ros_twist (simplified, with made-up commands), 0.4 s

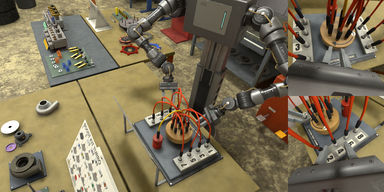R 491 1 947, 51 48 -71, 69 -73 1, 50. L 520 232 935, 51 -48 -71, -70 -72 -1, 25. Base. Camera 1336 498 1876, -57 -47 -68, -65 76 2

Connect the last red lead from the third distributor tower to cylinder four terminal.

right_twist: {linear: {x: -0.009, y: -0.098, z: 0.006}, angular: {x: 0.00, y: 0.00, z: 0.00}}
right_gripper: {position: 0.050}
left_twist: {linear: {x: -0.086, y: 0.084, z: -0.007}, angular: {x: 0.00, y: 0.00, z: 0.00}}
left_gripper: {position: 0.052}
cmd_vel: {linear: {x: 0.000, y: 0.000}, angular: {z: 0.000}}
